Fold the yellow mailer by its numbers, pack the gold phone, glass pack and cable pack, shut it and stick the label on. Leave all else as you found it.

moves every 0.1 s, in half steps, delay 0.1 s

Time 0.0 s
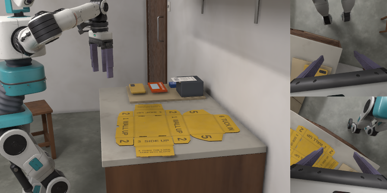C518 R456580577500600500446500584128e422525511 L437597675500600500446500584128e380532724

hold
B499500503
B498500509
B496500519
B493500529
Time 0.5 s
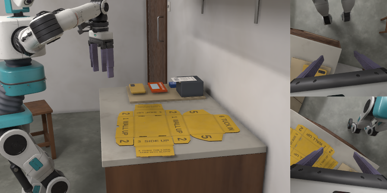C518 R456580580500600500443500582128e424525513 L435597677500600500443500583128e376532724

B490500538
R499500503 L498500501 B488499546
B487499554
B486499561
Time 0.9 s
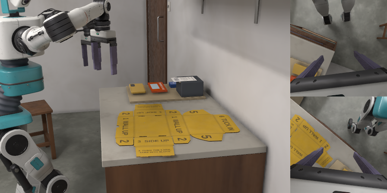C518 R457580593500600500433500574128e435525522 L422597686500600500433500574128e358532725

L499500503 B484499566
B482499571
B482499575
B481499578
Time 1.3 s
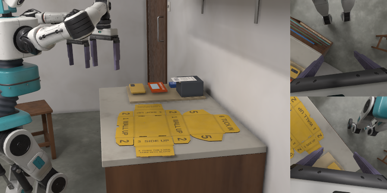C518 R454580613500600500418500558128e447525540 L400597697500600500418500558128e329532722

R500500502 L500500500 B481499580
B481498580
B481498579
B481499577
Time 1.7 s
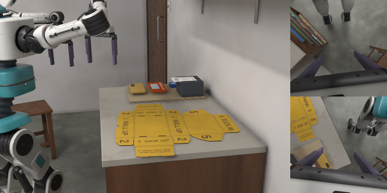C518 R444580638500600500406500534128e457525563 L370597704500600500406500534128e298532710

B482499574
B483499570
B484499565
B486499559
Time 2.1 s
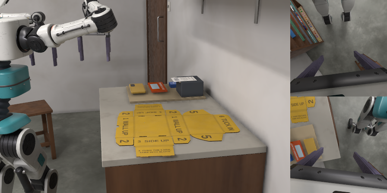C518 R434580653500600500401500515128e461525584 L348597704500600500401500515128e273532694

B488499551
R502500501 L502500501 B490500543
B491500535
B493500526
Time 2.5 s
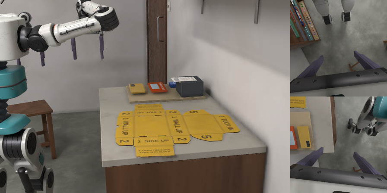C518 R424580662500600500400500502128e461525598 L333597701500600500400500502128e260532681

R501500498 B496500516
L503500499
B495500497
B486500488
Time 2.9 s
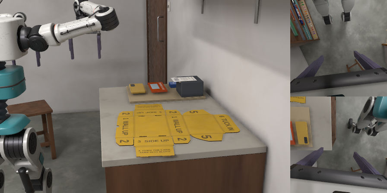C518 R423580663500600500400500499128e461526599 L330597700500600500400500499128e258532678

B474500479
R501498494 L502498496 B463501470
B454501463
B447502456
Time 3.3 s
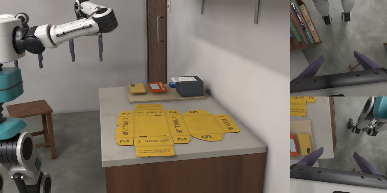C518 R428580640500600500400500508128e461526573 L340597684500600500400500508128e266532668

B441503451
R501498498 B437503448
L501498498 B435503446
B435503445
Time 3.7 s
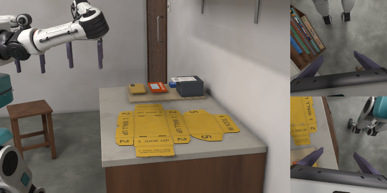C518 R433580589500600500403500525128e454526524 L354596649500600500403500525128e277532650

L500500500 B436504447
B440503450
B445503454
B453502460
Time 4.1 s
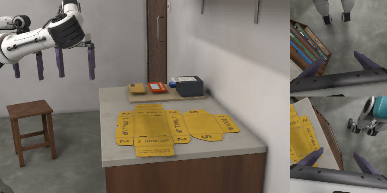C518 R431580552500600500408500538128e441526479 L360596622500600500408500538128e285532630

B461501467
B471501475
R500502502 B481500484
R500502504 L498502504 B492500493
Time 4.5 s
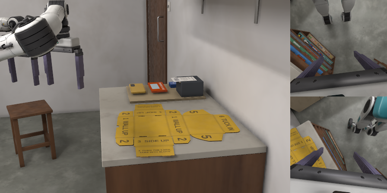C518 R427580530500600501411500545128e431526456 L362596605500600501411500545128e288532619

B501500495
B506500488
B509500477
B512499466
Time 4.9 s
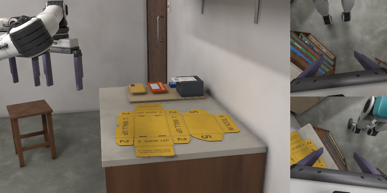C518 R428580527500600500413500549128e430526453 L366597605500600500413500549128e293532621

R500500498 L502500498 B515499457
B517499448
B520499441
R500500498 B523499435
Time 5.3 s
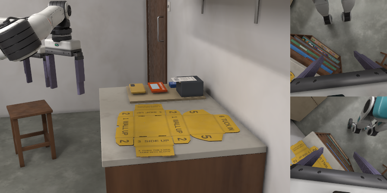C518 R434580512500600500423500563128e424526441 L387597600500600500423500563128e314532629

L502500500 B525499430
B526498425
B527498422
R501500497 B527498421
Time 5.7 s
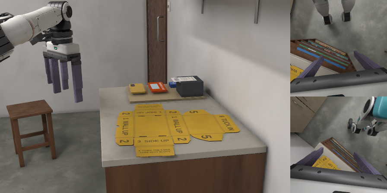C518 R438580495500600500437500578128e411526426 L409597590500600500437500578128e347532633

B527498421
B527498423
B527498425
B525498429
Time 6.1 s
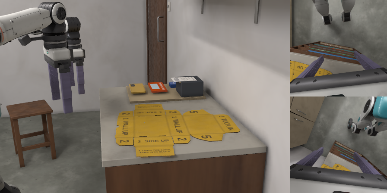C518 R437580475500600500457500590128e395526414 L432597574500600500457500590128e382532630

B523498434
B521499441
B518499449
B515499457
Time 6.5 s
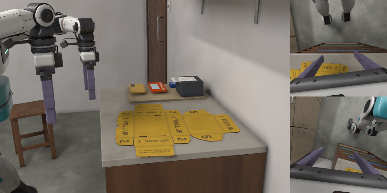C518 R434580459500600500474500597128e381526407 L447597558500600500474500597128e408532622

B512500466
R500500500 L499500502 B508500475
R500500503 B505500485
R500500503
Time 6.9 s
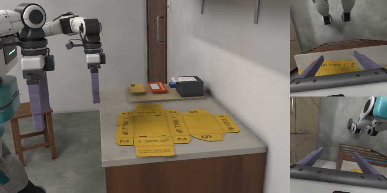C518 R431580453500600500482500598128e375526405 L452597550500600500482500598128e418532617

hold
hold
hold
L500500500
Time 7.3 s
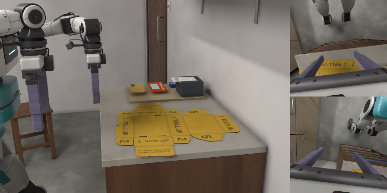C518 R431580453500600500482500598128e375526405 L452597550500600500482500598128e418532617

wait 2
E503500
E519501
E546503
E579504
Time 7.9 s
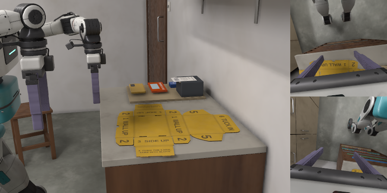C518 R431580453500600500482500598128e375526405 L452597550500600500482500598128e418532617

E610506
E634507
E648508
E652508
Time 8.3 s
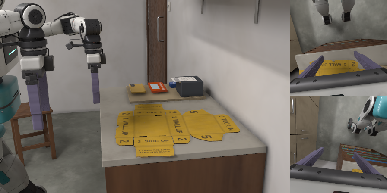C518 R431580453500600500482500598128e375526405 L452597550500600500482500598128e418532617

E645508
E628507
E601506
E568504
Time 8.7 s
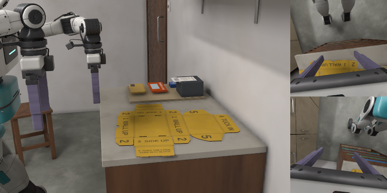C518 R431580453500600500482500598128e375526405 L452597550500600500482500598128e418532617

hold
hold
hold
hold
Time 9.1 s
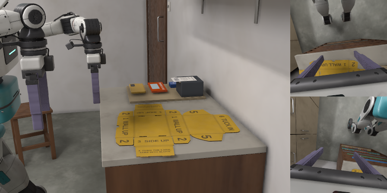C518 R431580453500600500482500598128e375526405 L452597550500600500482500598128e418532617

hold
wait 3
R506502500503506499500
R519506501508514497500e503516497
R532512502510524496500e507532492
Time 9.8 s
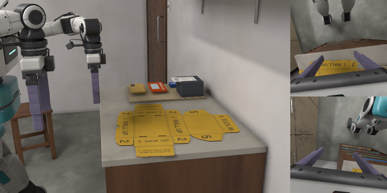C518 R434581453502600504490497599128e375527404 L452597550500600500482500598128e418532617

R542516502515534495500e515538495
R553520507519542495500e519550495
R565526511521548496500e526558495
R576532516522552498500e538560502
